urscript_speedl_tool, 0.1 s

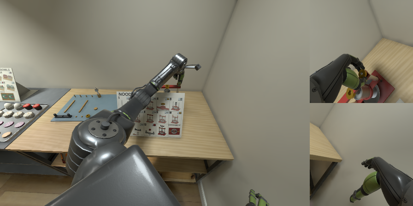R 353 573 27, 46 81 36, 64 -58 50, 96, tips 15 -12 123, 21 106 124, 4 106 125, -13 107 122, -28 104 102. L 178 407 650, 0 100 -1, -31 -1 -95, 23, tips 16 -30 124, 23 -67 125, 6 -67 125, -10 -40 65, -21 -39 59. Base. Head 51 43. Camera 645, 0 68 74, 100 0 0

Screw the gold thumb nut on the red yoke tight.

speedl(in_tool([0.004, 0.000, -0.001, 0.00, 0.00, 0.00]), a=5) # right
rq_move(0) # right
set_thumb([0.000, 0.000, 0.000]) # right
set_index([0.000, 0.000, 0.000]) # right
set_middle([0.000, 0.000, 0.000]) # right
set_ring([0.000, 0.000, 0.000]) # right
set_little([0.000, 0.000, 0.000]) # right
speedl(in_tool([-0.008, -0.001, 0.004, 0.00, 0.00, 2.04]), a=5) # left
rq_move(237) # left
set_thumb([0.000, 0.045, 0.017]) # left
set_index([0.003, -0.022, 0.004]) # left
set_middle([0.000, -0.021, 0.011]) # left
set_ring([0.000, 0.000, 0.000]) # left
set_little([0.000, 0.000, 0.000]) # left
set_base([0.000, 0.000, 0.00])
set_head([0.00, 0.00])
